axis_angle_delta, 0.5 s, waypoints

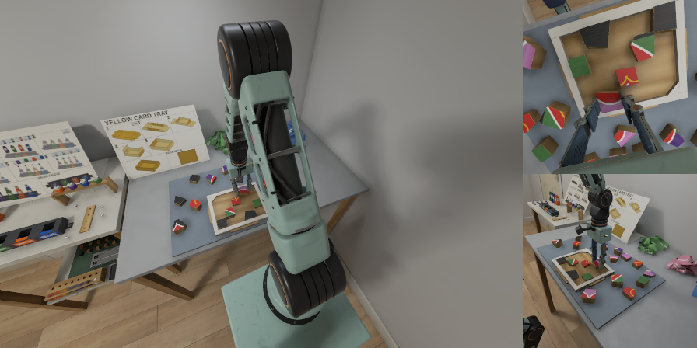R 467 -14 50, 0 0 -100, 4 100 0, 44. Base. Camera -9 103 704, 60 -27 -75, -41 -91 0

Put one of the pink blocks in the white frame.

position: 0.2 0.0 -1.0; gripper: 3.5
